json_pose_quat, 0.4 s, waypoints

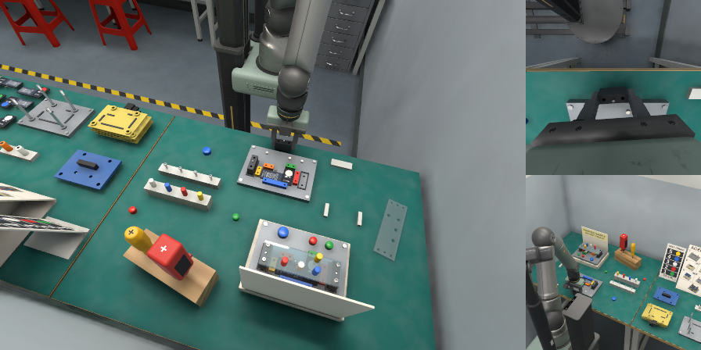R 137 -327 854, 0 0 -100, 100 7 0, 51. Base. Camera 184 -849 1440, -11 55 -83, 97 26 4
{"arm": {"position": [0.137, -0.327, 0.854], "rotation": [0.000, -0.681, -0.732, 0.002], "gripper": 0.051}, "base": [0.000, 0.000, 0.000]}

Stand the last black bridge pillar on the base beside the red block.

{"arm": {"position": [0.150, -0.343, 0.921], "rotation": [-0.002, -0.596, -0.803, 0.002], "gripper": 0.042}}
